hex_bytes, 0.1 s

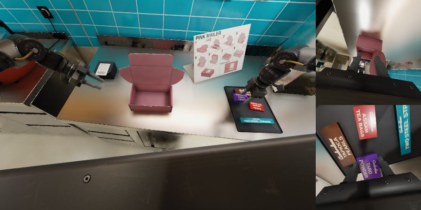R 528 584 392, 0 100 0, -15 0 -99, 55. L -307 475 406, 71 70 -3, 4 0 100, 39. Base. Camera 652, 0 86 50, 100 0 0

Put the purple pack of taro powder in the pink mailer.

6AA83B7C08057FF7DF972800800800800800800A5D800800800
